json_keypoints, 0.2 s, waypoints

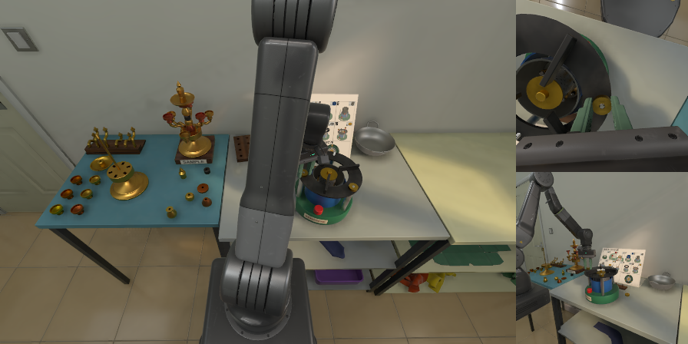R 449 -159 972, 0 0 -100, -34 94 0, 27. Base. Head 0 48. Camera -90 -1 1575, 67 0 -74, 0 -100 0
{"arm": {"points": [449.2, -158.9, 1092.2, 456.9, -181.3, 972.2, 440.9, -137.0, 972.1]}, "base": [0.0, 0.0, 0.000], "head": [0.001, 0.839]}

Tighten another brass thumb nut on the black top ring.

{"arm": {"points": [449.3, -158.0, 1092.8, 448.9, -179.7, 972.8, 448.7, -136.3, 972.8]}, "base": [0.2, 0.3, 0.000], "head": [0.002, 0.836]}
